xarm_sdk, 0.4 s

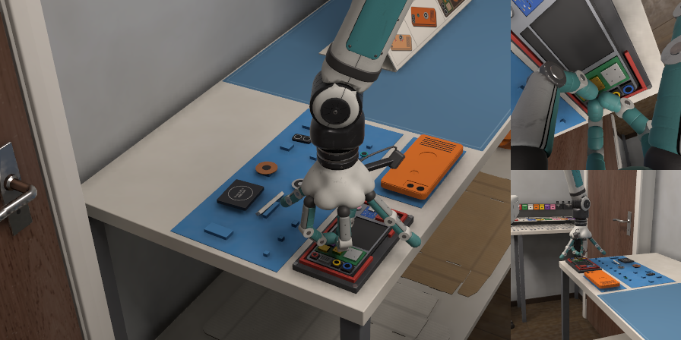R 440 286 40, 0 0 -100, -23 97 0, 5, tips 0 -10 132, 109 -36 133, 7 8 133, -7 8 133, -112 -36 130. Base. Camera -211 1068 874, 60 -57 -57, -72 -69 -6
arm.set_servo_cartesian([440.0, 286.5, 39.7, 180.0, -0.1, -166.6])
arm.set_gripper_position(27)
arm.move_thumb(0.0, -10.1, 132.5)
arm.move_index(108.9, -35.6, 132.7)
arm.move_middle(7.0, 8.0, 133.0)
arm.move_ring(-6.8, 8.4, 133.1)
arm.move_little(-111.6, -36.2, 130.4)
base.move(0.0, 0.0, 0.0)

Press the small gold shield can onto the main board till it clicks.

arm.set_servo_cartesian([438.5, 285.4, 22.9, 180.0, -0.2, -166.6])
arm.set_gripper_position(0)
arm.move_thumb(0.0, -5.2, 132.5)
arm.move_index(112.6, -36.6, 129.0)
arm.move_middle(1.8, 3.7, 134.0)
arm.move_ring(-2.7, 3.1, 134.2)
arm.move_little(-112.6, -36.2, 129.4)
